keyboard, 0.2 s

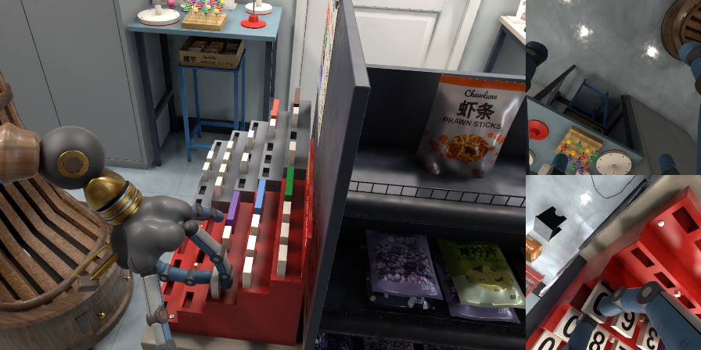R -72 551 411, 58 82 -6, 11 0 99, 195, tips 0 -142 158, -10 1 160, 0 140 160, -30 0 185. L -193 261 1461, 0 100 0, -29 0 -96, 195, tips 0 110 179, 110 0 179, 0 -110 179, -110 0 179. Camera 665, 2 62 78, 100 -4 0

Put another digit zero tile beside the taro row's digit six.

R> index -1 -1 -1
